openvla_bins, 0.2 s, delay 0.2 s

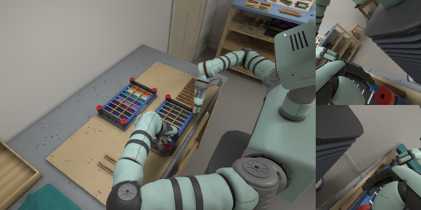R 186 29 949, -5 67 74, -38 67 -64, 39, tips 12 10 105, 20 61 105, 6 62 105. L 48 154 826, -5 68 74, -84 37 -39, 38, tips 12 -11 105, 20 -62 106, 6 -62 105. Base. Camera 784, 5 -68 -73

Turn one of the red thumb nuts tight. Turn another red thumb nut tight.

125 123 132 128 128 128 101 125 127 128 128 128 128 128 128 128 128 133 123 128 128 128 98 130 129 128 128 128 128 128 128 128 128 128 128
